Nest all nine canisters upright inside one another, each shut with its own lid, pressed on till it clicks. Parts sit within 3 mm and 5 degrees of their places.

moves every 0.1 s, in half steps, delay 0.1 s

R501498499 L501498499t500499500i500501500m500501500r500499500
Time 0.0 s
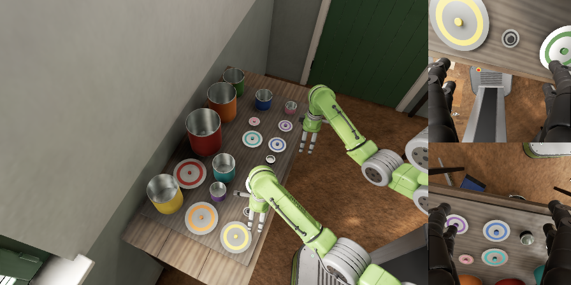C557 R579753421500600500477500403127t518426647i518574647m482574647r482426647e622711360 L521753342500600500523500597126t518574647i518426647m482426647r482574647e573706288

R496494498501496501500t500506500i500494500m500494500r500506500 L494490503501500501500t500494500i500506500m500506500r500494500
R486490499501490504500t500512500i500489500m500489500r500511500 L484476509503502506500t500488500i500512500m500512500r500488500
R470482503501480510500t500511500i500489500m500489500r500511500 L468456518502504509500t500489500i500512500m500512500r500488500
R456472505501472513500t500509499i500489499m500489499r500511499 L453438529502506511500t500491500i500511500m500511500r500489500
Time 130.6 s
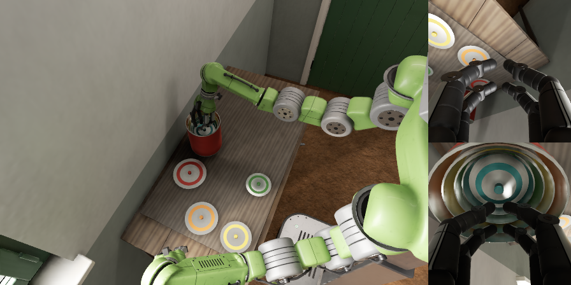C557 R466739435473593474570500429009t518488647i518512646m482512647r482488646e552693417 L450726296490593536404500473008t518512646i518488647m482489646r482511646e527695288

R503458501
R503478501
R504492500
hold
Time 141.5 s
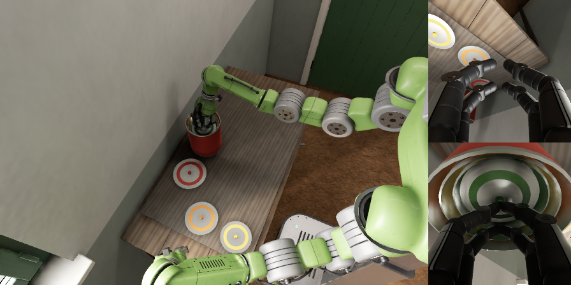C557 R466745435473593475570502429000t518494646i518510646m482504645r482495645e552695418 L450726296490593536404500473008t518512646i518488647m482489646r482511646e527695288

R503498501
R503496501
hold
Rt501519490i500472484m500475485r500525485
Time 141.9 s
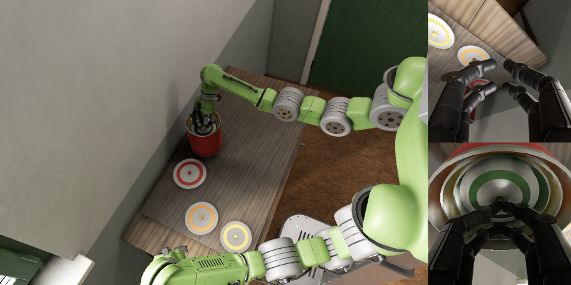C557 R466745436474593474570500429000t518494646i518510646m482504645r482495645e552694418 L450726296490593536404500473008t518512646i518488647m482489646r482511646e527695288

Rt500512494i500481491m500484492r500516492
Rt500511495i500483492m500486493r500515493
hold
R504502498
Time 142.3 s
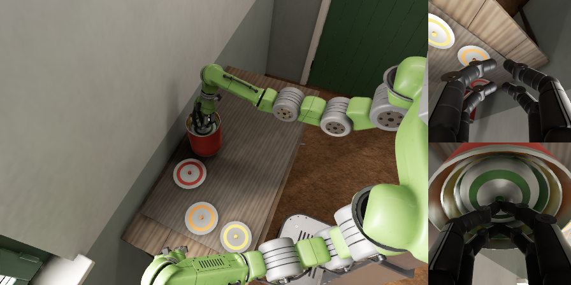C557 R466744436474593474570500429000t518494646i518510646m482505646r482494646e552694418 L450726296490593536404500473008t518512646i518488647m482489646r482511646e528694288

R506508499
R508514498
R508522498t501514493i500479489m500481490r500519490
R508530498t501516491i500476487m500478487r500522487
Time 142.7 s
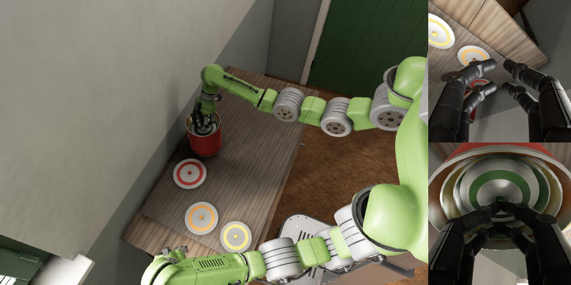C557 R466745435473593474570501429000t518494646i518510646m482505646r482494646e552695418 L450726296490593536404500473008t518512646i518488647m482489646r482511646e528694288

R508536498t501518490i500472485m500475485r500525485
R508540498t501521488i500469482m500472482r500528482
Rt501523486i500467479m500469479r500531479
Rt501524485i500465477m500468477r500532478
